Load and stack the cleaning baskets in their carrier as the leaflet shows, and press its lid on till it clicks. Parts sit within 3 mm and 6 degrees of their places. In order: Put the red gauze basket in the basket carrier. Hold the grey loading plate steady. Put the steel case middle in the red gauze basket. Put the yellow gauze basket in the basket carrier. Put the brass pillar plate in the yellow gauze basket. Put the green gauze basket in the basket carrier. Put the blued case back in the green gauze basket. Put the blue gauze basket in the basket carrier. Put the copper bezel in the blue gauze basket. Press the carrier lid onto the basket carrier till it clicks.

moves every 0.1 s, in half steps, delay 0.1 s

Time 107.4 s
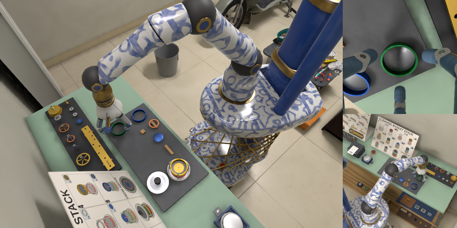C556 R444674354500600500407500536067t500458647i536521646m464521646e514578378

R500520500
Rm497501501
hold
hold
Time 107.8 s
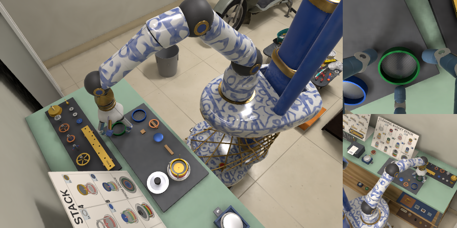C556 R444677353500600500407500536069t500458646i537521646m463521647e513579378

Rt500502500i498499500m503499500
Rt500508500i493496500m508496500
Rt500502500i498499500m502499499
Rt500505499i493496499m507496498
Rt500503500i498498500m503498500
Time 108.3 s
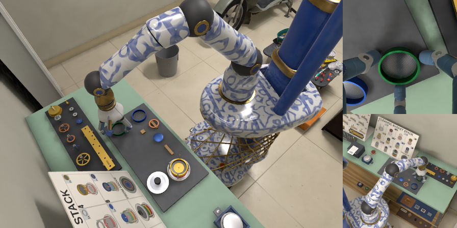C556 R444677353500600500407500536060t500462646i533519646m467519646e513579378

Rt500504501i497498501m503498501
Rt500500501i500500501m500500501
Rt500503499i495497499m505497499
R501496498t500505498i493496498m507496498
R505480496t500507498i492495498m508495498
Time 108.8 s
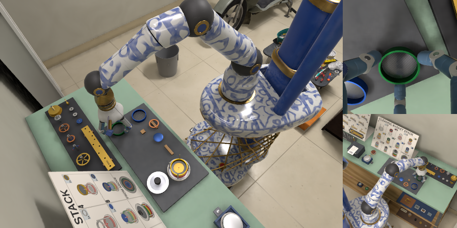C556 R444677353500600500407500536055t500464647i530517647m470518647e513579378

R514460490
R537450475
R561452457
R578460447
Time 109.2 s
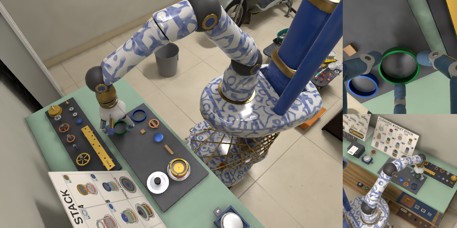C556 R451668348499600500407500536053t500464646i530517647m470517647e521573378

R584470441
R584476439
R584480439
R585484440
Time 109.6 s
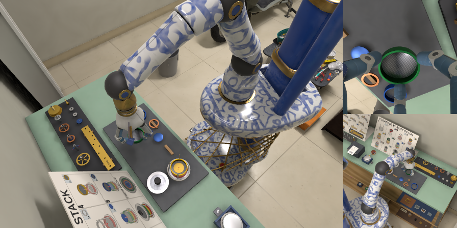C556 R469662336499600500407499536053t500464646i530517647m470517647e532566376

R586488438
R586490438
R586492438
R585492440
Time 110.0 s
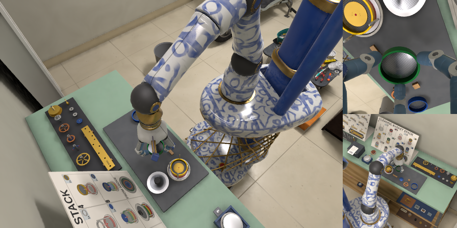C556 R486660324499600500407499536053t500464646i530517647m470517647e539564375

R579494445
R562498455
R543498469
R521498483
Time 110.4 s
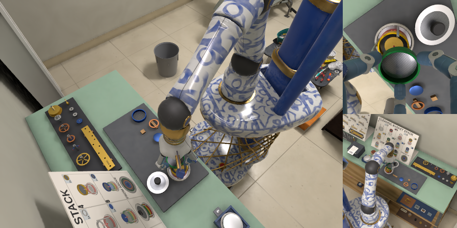C556 R502660313499600500407499536053t500464646i530517647m470517647e546563373

hold
R500500500
hold
R502502501
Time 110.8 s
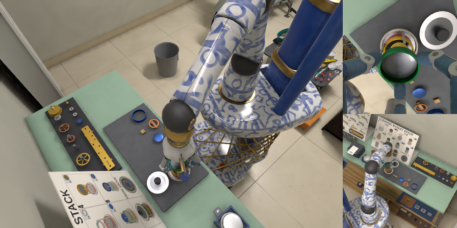C556 R502659312500600500407500536053t500464646i530517647m470517647e546563373

R501508503
R501518503
R499526502
R498528499i492497498m507495498
